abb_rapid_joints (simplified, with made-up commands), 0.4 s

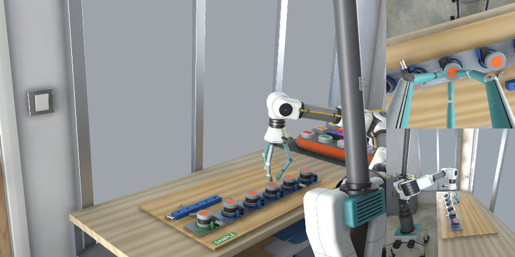R joints 122 60 -93 115 105 -98 6, 571 -283 95, 1 1 -100, 63 77 1, 23, tips 0 -18 199, 16 9 200, -16 9 200. Torso joints 195. Base. Camera -499 914 742, 77 -58 -28, -60 -80 1
MoveAbsJ [122.3,59.7,-92.9,115.2,105.3,-98.2,5.7], v10, fine, tool0;
g_MoveTo 23.2;
Set_thumb [0.0,-17.7,199.3];
Set_index [15.7,8.7,199.8];
Set_middle [-15.9,9.1,199.7];
Set_torso [194.8];
Set_base [0.0,0.0,0.0];

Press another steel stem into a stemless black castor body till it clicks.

MoveAbsJ [123.6,43.8,-95.7,107.4,107.1,-93.5,-20.6], v300, fine, tool0;
g_MoveTo 22.6;
Set_index [15.6,8.8,199.8];
Set_middle [-15.7,9.1,199.7];
Set_torso [192.2];
Set_base [0.2,-0.1,0.0];
